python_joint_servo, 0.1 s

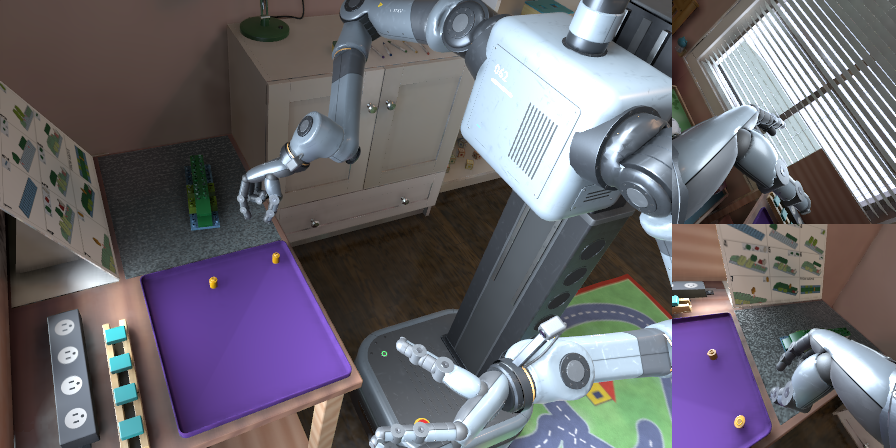R joints 30 75 -69 128 16 -68 133, 502 -227 84, 18 31 -93, 70 -71 -10, 14, tips 17 25 124, 25 67 125, 6 44 75, -13 40 67. L joints -31 32 1 129 -25 -11 150, 498 320 296, 78 -62 2, -62 -78 8, 96, tips 17 13 122, 29 -106 123, 6 -107 125, -18 -107 121. Torso joints 649. Base. Camera 731 543 849, -34 -63 -70, -92 38 10
right.servo_j([0.525, 1.305, -1.197, 2.228, 0.275, -1.187, 2.325])
right.gripper.move(0.014)
right.move_thumb(0.017, 0.025, 0.124)
right.move_index(0.025, 0.067, 0.125)
right.move_middle(0.006, 0.044, 0.075)
right.move_ring(-0.013, 0.040, 0.067)
left.servo_j([-0.544, 0.562, 0.020, 2.260, -0.436, -0.190, 2.615])
left.gripper.move(0.096)
left.move_thumb(0.017, 0.013, 0.122)
left.move_index(0.029, -0.106, 0.123)
left.move_middle(0.006, -0.107, 0.125)
left.move_ring(-0.018, -0.107, 0.121)
torso.move(0.649)
base.move(0.000, 0.000, 0.000)

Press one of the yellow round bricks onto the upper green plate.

right.servo_j([0.504, 1.188, -1.219, 2.228, 0.195, -1.291, 2.431])
right.move_middle(0.006, 0.043, 0.075)
